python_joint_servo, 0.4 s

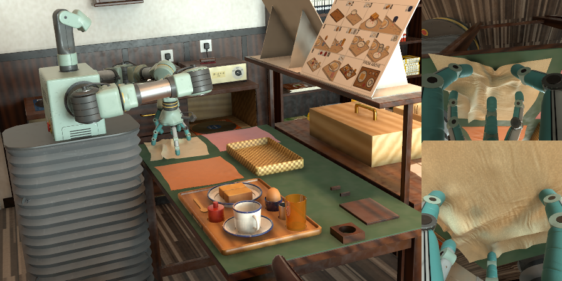R joints 96 5 -103 106 -115 84 55, 394 83 22, 2 11 -99, -92 -38 -6, 142, tips 0 -82 147, 73 40 146, -71 41 147. L joints 79 47 -77 121 -127 111 60, 418 183 50, -2 -13 -99, 92 39 -7, 66, tips 0 41 147, 35 -20 146, -35 -21 146. Torso joints 247. Base. Camera -201 -2000 702, 32 90 -30, 93 -36 -6
right.servo_j([1.671, 0.079, -1.794, 1.853, -2.004, 1.462, 0.954])
right.gripper.move(0.142)
right.move_thumb(0.000, -0.082, 0.147)
right.move_index(0.073, 0.040, 0.146)
right.move_middle(-0.071, 0.041, 0.147)
left.servo_j([1.382, 0.827, -1.339, 2.109, -2.214, 1.944, 1.041])
left.gripper.move(0.066)
left.move_thumb(0.000, 0.041, 0.147)
left.move_index(0.035, -0.020, 0.146)
left.move_middle(-0.035, -0.021, 0.146)
torso.move(0.247)
base.move(0.000, 0.000, 0.000)

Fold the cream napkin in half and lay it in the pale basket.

right.servo_j([1.662, 0.083, -1.791, 1.874, -2.015, 1.455, 0.984])
right.move_index(0.068, 0.044, 0.147)
right.move_middle(-0.072, 0.042, 0.146)
left.move_thumb(0.000, 0.041, 0.146)
left.move_index(0.035, -0.021, 0.146)
left.move_middle(-0.036, -0.021, 0.147)
